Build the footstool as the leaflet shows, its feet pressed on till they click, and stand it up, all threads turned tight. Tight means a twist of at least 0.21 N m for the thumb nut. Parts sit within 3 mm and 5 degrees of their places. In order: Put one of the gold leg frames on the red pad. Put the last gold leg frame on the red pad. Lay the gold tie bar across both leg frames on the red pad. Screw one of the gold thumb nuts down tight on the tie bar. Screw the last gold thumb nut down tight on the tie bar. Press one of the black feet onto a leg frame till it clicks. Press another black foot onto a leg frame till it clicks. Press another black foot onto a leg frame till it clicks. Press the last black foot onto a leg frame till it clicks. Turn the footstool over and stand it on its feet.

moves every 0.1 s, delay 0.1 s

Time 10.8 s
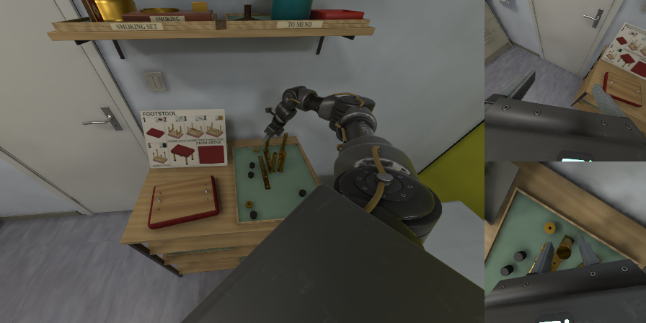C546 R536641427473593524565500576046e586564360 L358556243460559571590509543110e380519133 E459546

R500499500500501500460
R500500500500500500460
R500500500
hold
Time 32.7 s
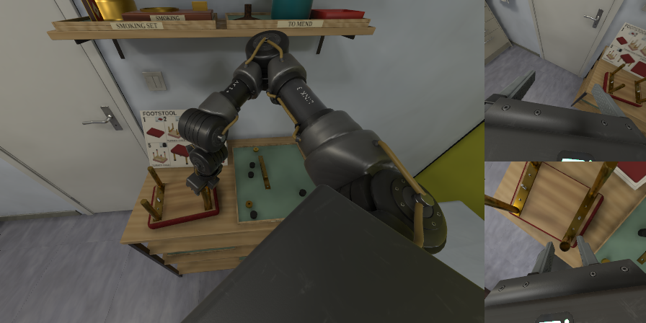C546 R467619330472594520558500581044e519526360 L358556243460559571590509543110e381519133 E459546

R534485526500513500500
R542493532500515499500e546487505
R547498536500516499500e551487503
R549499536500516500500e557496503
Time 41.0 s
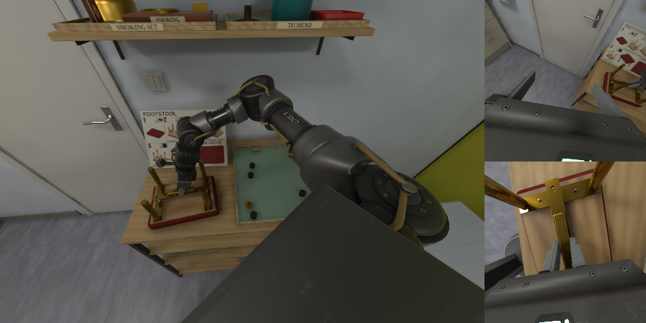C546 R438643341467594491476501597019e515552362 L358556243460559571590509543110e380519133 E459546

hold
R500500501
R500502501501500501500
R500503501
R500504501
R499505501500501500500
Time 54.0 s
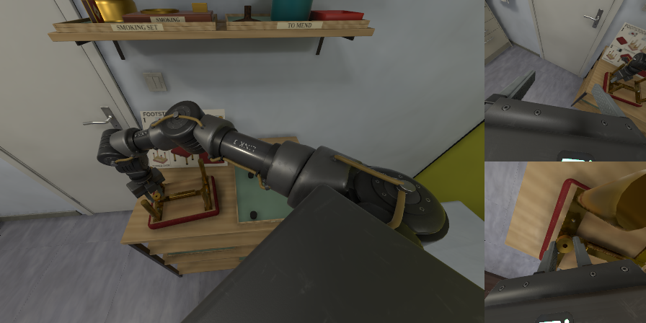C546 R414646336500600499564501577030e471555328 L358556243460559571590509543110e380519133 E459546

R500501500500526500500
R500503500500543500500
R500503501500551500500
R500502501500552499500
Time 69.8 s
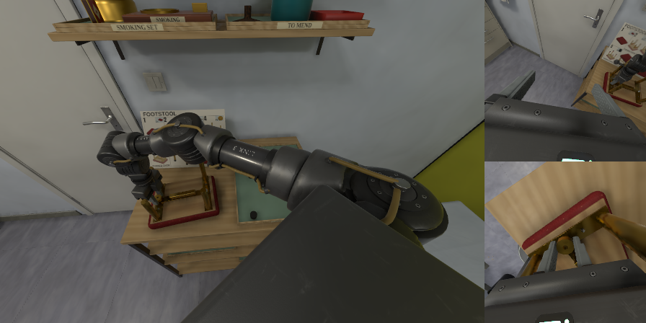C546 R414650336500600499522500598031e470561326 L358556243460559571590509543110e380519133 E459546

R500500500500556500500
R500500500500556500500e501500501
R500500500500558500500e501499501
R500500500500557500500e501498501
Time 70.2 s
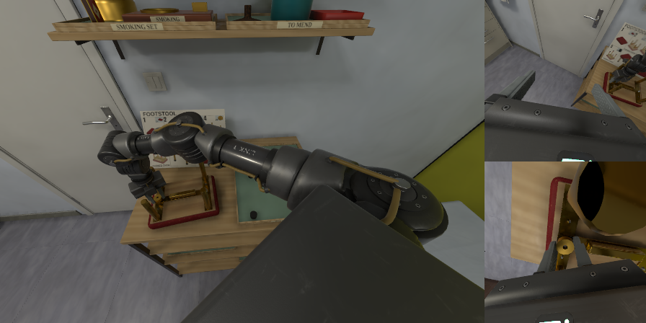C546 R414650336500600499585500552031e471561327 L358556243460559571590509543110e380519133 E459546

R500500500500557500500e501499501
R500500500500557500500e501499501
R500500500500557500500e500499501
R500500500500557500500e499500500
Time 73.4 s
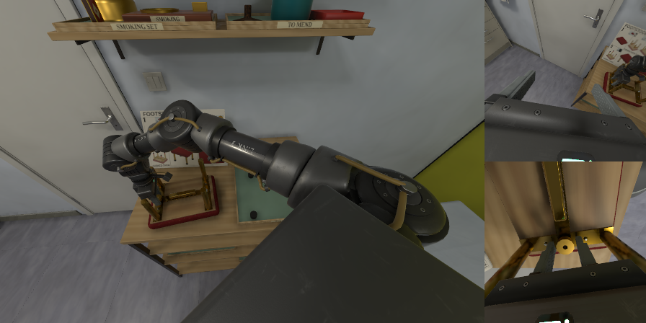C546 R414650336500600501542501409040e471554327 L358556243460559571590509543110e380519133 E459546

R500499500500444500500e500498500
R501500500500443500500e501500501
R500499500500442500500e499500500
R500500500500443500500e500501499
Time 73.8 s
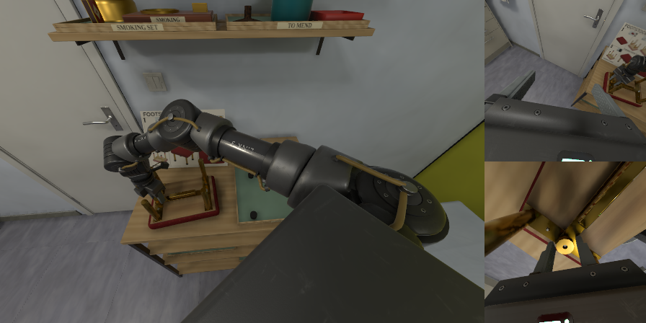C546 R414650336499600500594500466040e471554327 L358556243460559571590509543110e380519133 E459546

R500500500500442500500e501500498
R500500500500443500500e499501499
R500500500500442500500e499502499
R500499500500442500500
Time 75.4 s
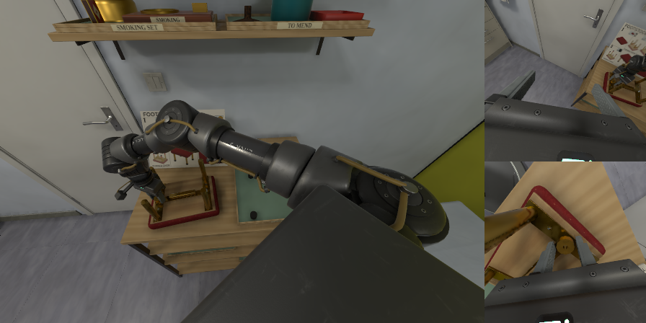C546 R414650336501600500404501528040e470553325 L358556243460559571590509543110e380519133 E459546

hold
R500500500500500500485
R501500501
hold
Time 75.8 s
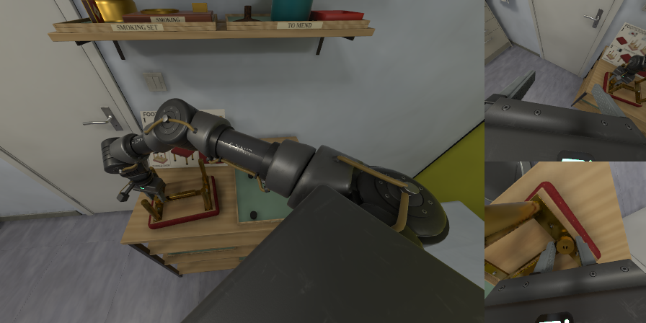C546 R414650336501600500402501520040e469552325 L358556243460559571590509543110e380519133 E459546

hold
R500500500500502500500
R500500500500518500500
R500500500500539500492
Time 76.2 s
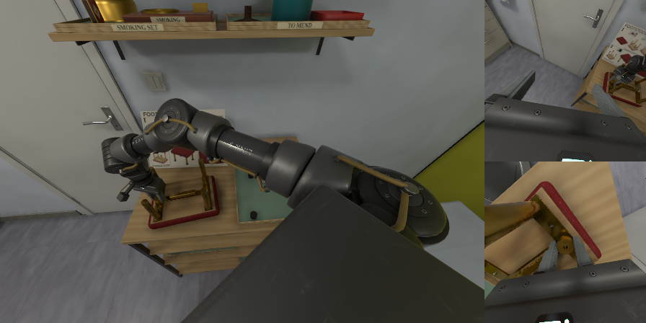C546 R414650336501600500403501523031e470552325 L358556243460559571590509543110e380519133 E459546

R500500500500553500500
R500500500500557500500
R500500500500557500500
R500500500500557500500
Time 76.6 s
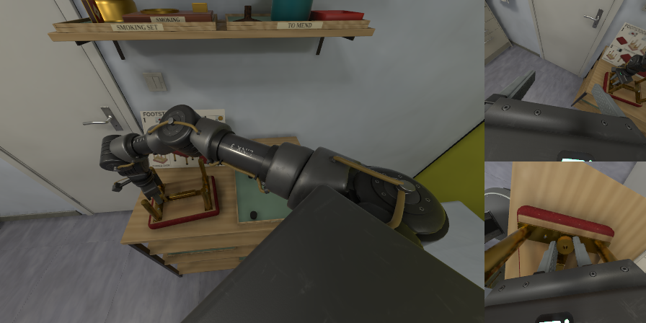C546 R414650336501600500443501582031e470556326 L358556243460559571590509543110e380519133 E459546

R500500500500557500500
R500500500500556500500
R500500500500556500500e502503502
R500500500500557500500
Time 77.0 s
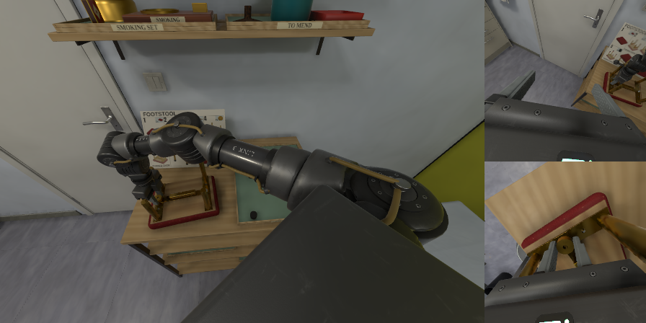C546 R414650336501600499519501598031e470561326 L358556243460559571590509543110e380519133 E459546

R500500500500557500500e502497502
R500500500500557500500
R500500500500557500500e502500501
R500500500500557500500e502500502
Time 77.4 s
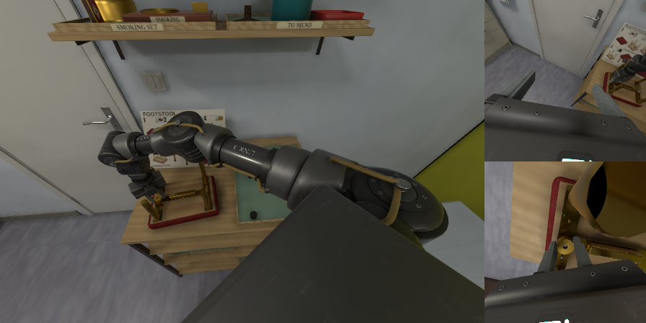C546 R414650336500600499584501555031e471561326 L358556243460559571590509543110e380519133 E459546

R500500500500557500500e501498502
R500500500500557500500e501500501
R500500500500557500500e500501501
R500500500500557500500e500500501
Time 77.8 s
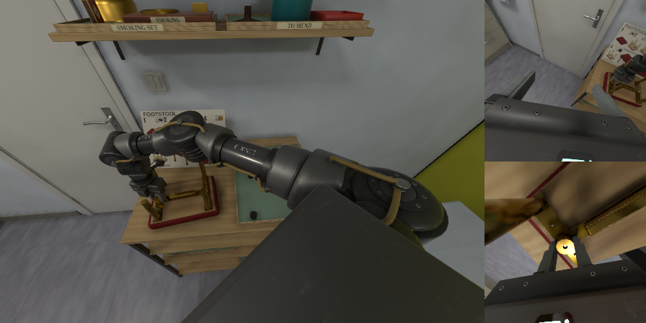C546 R414650336499600500598501478031e471561327 L358556243460559571590509543110e380519133 E459546

R500500500500558500500e499498501
R500500500500557500500
R500500500500557500500e499501499
R500500500500558500500e498497499
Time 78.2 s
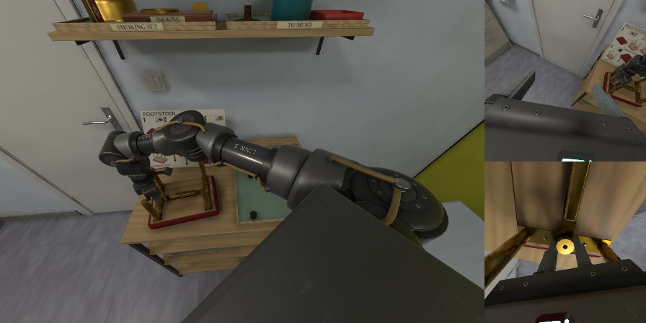C546 R414650336499600500552501414031e472561328 L358556243460559571590509543110e380519133 E459546

R500500500500557500500
R500500500500557500500e498502498
R500500500500557500500e499499498
R500500500499556500500e499496499
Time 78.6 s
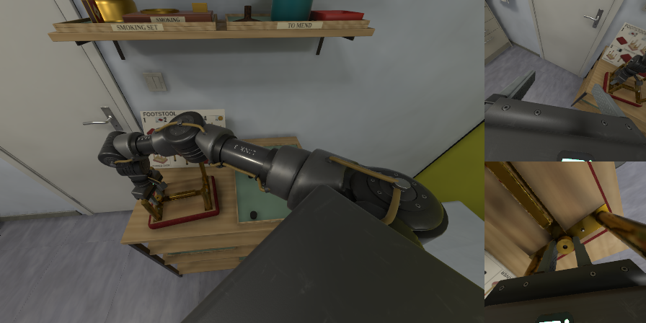C546 R414650336500600501474501403031e471561327 L358556243460559571590509543110e380519133 E459546

R500500500500557500500
R500500500500556500500
R500500500500539500500
R500500500500518500500
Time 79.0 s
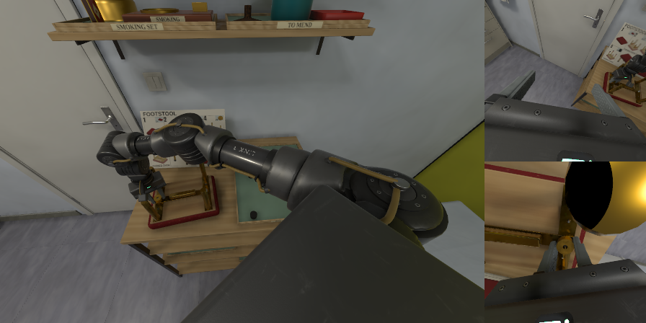C546 R414650336501600501414501449031e471562326 L358556243460559571590509543110e380519133 E459546

hold
hold
hold
R500500500500500500510
R500500500500500500509
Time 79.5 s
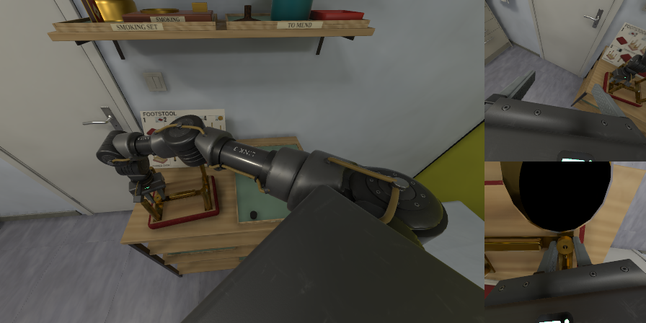C546 R414650336501600501410501456031e471563326 L358556243460559571590509543110e380519133 E459546

hold
hold
R500500500500491500500
R500499500500471500500
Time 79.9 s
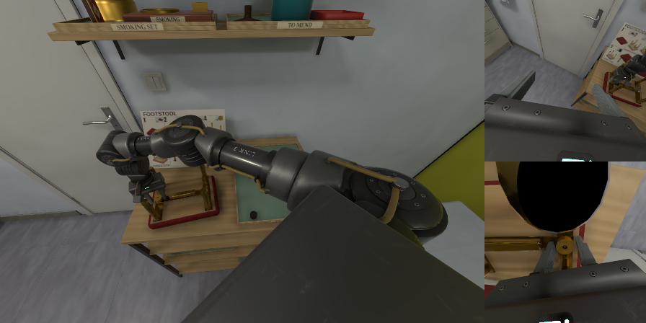C546 R414650336501600501411501455040e471563326 L358556243460559571590509543110e380519133 E459546

R500499500500453500500
R501500500500445500500
R501500500500443500500e500486504
R500499501500444500500
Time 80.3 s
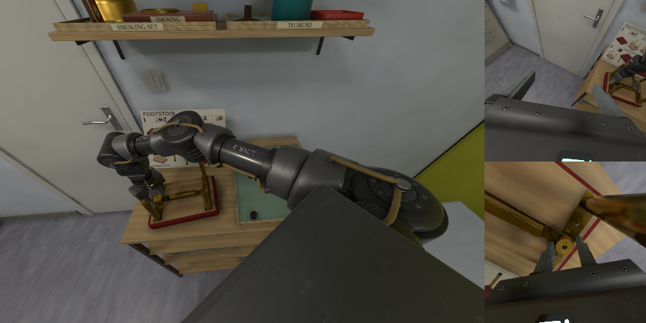C546 R414650336500600501456501410040e471560326 L358556243460559571590509543110e380519133 E459546

R500499500500444500500
R500500500499444500500
R501500500500443500500
R501500500500443500500e499496501
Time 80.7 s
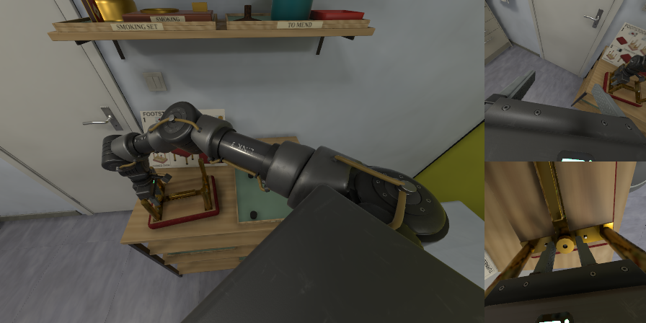C546 R414650336500600500533500406040e471555327 L358556243460559571590509543110e380519133 E459546

R500499500500443500500
R500500500500443500500e499500500
R500500500500444500500e500502500
R500500500500444500500e500502500
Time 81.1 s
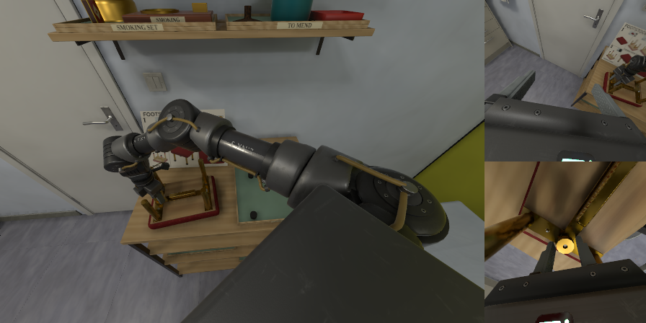C546 R414650336500600500591500459040e470553327 L358556243460559571590509543110e380519133 E459546

R500500500500443500500e499500499
R500499500500443500500e499500499
R501500499500443500500e500502500
R501500500500443500500
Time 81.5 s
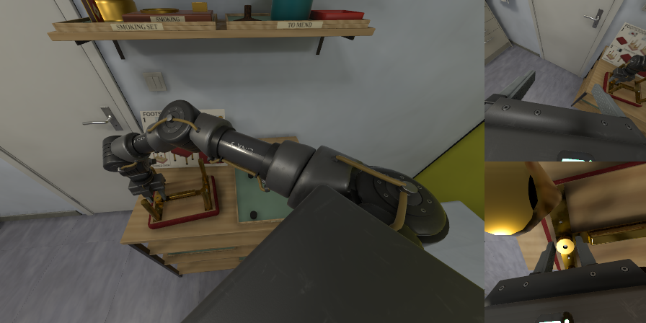C546 R414649336500600500593500536040e470553326 L358556243460559571590509543110e380519133 E459546

R500500500500443500500e499499499
R500500500500444500500e499502499
R500500500499443500500e500503500
R501499501500443500500e500499500
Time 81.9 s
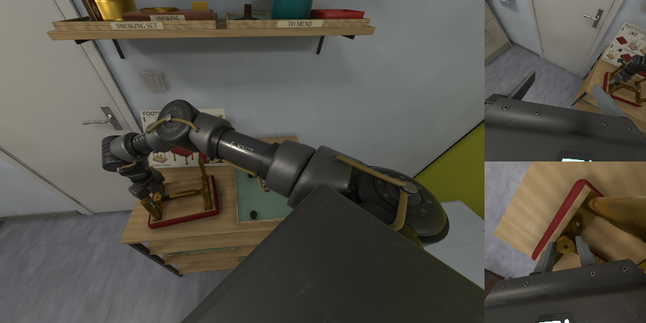C546 R414649336500600500539500592040e470554326 L358556243460559571590509543110e381519133 E459546

R501500500500443500500e500500499
R500498500500443501500e501499501
R501502499499443500500e499504500
R500500500500443500500
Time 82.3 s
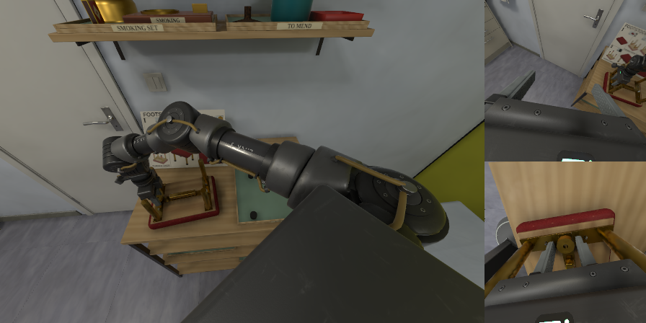C546 R414650336500600500461500592040e470554326 L358557243460559571590509543110e380520133 E459546

R500500500500443500500e499498499
R500498500500444500500e500497499
R500500500500452500500
R500500501500472500500
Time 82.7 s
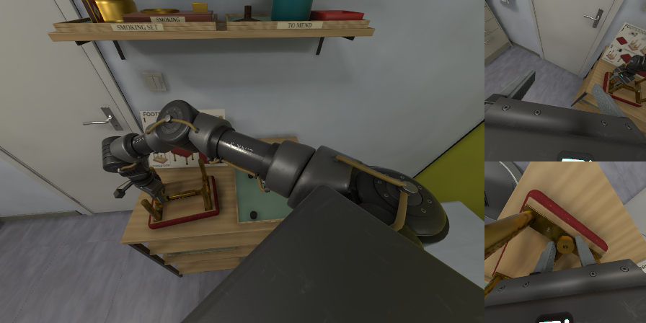C546 R414650336501600500407501537040e470553326 L358556243460559571590509543110e380519133 E459546

R501500500500490500500
hold
R500500500500500500485
R500500501500501500500
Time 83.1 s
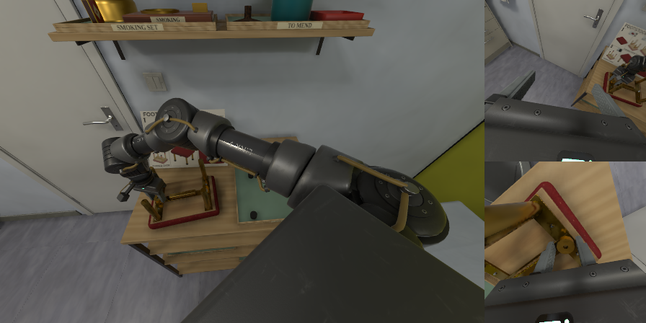C546 R414650336501600500402501521040e470552326 L358556243460559571590509543110e380519133 E459546

hold
hold
R500500500500508500500
R500500500500529500492
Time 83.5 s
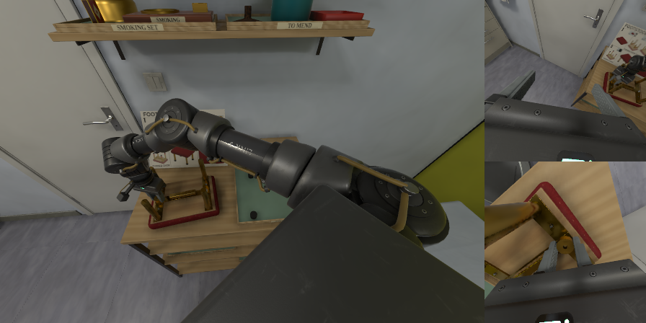C546 R414650336501600500402501522030e470552326 L358556243460559571590509543110e380519133 E459546

R500500500500548500500
R500500500500556500500
R500500500500557500500
R500500500500556500500
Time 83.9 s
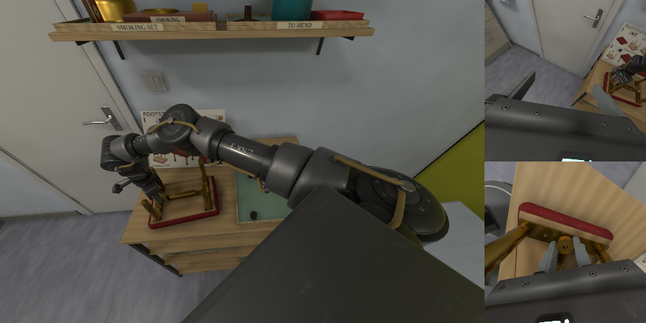C546 R414650336501600500436500577030e470556326 L358556243460559571590509543110e380519133 E459546

R500500500500556500500
R501500500500556500500
R501500500500557500500e502507501
R500500500500557500500e502501501
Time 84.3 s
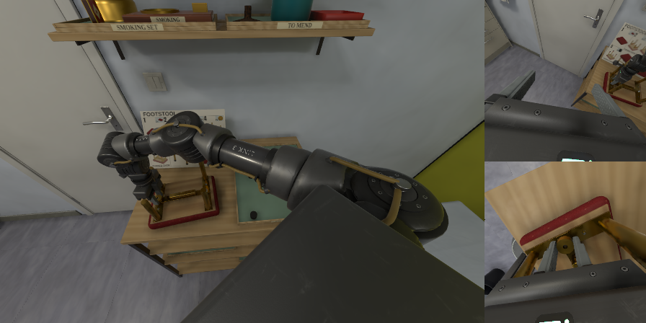C546 R414650336501600500511500599030e470560326 L358556243460559571590509543110e380519133 E459546

R500500500500556500500
R500500500500557500500e501499501
R500500500500557500500
R500500500500557500500e502496502
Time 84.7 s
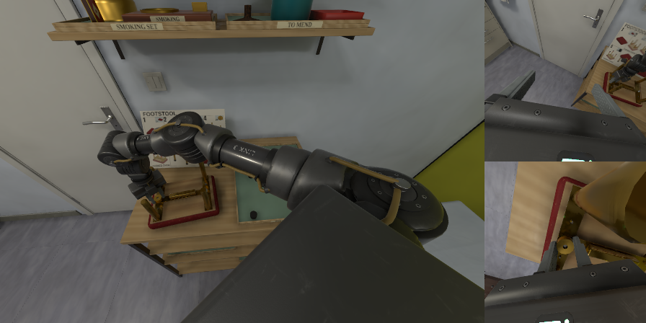C546 R414650336500600499579500562030e471561326 L358556243460559571590509543110e380519133 E459546

R500500500500557500500
R500500499500557500500e501500501
R500500500500558500500e501498501
R500500500500557500500
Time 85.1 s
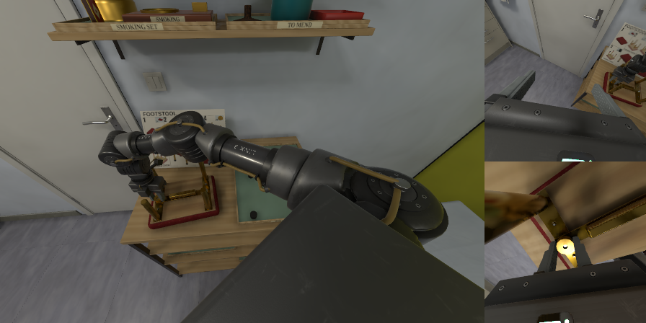C546 R414650336500600500599500486030e471561327 L358556243460559571590509543110e380519133 E459546

R500500500500557500500e500500500
R500500500500557500500e500499500
R500500500500557500500e499497500
R500500500500557500500
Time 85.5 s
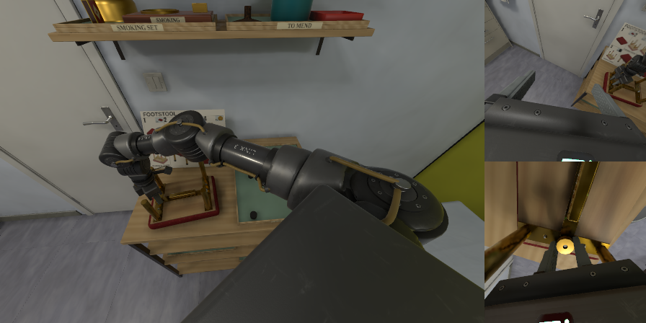C546 R414650336499600500559501419030e471561327 L358556243460559571590509543110e380519133 E459546

R500500500500557500500e499501499
R500500500500557500500e499498499
R500500500500558500500e499497499
R500500500500557500500e499500499
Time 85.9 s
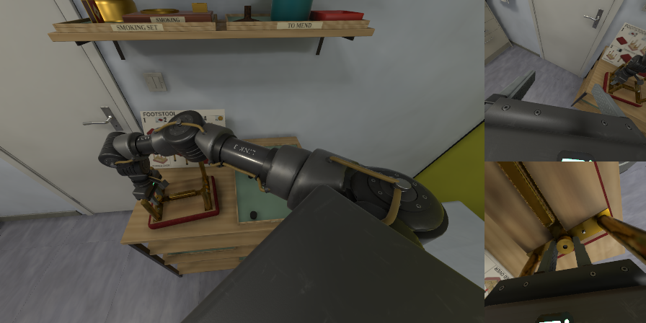C546 R414650336500600501483501401030e471561327 L358556243460559571590509543110e380519133 E459546

R500500500500557500500
R500500500500557500500
R500500500500549500500e499505497
R500500500500528500500
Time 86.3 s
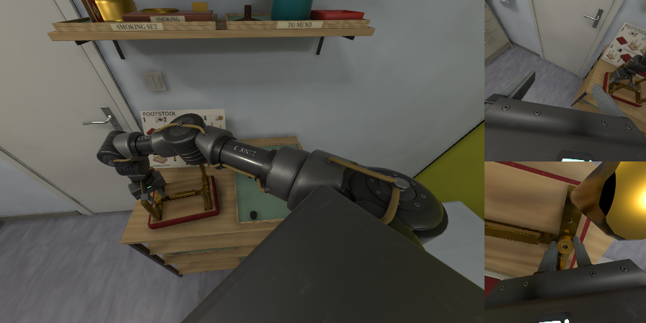C546 R414650336500600501418501443030e471562326 L358556243460559571590509543110e380519133 E459546

hold
R500500500500501500500
hold
R500499500500500500510
hold
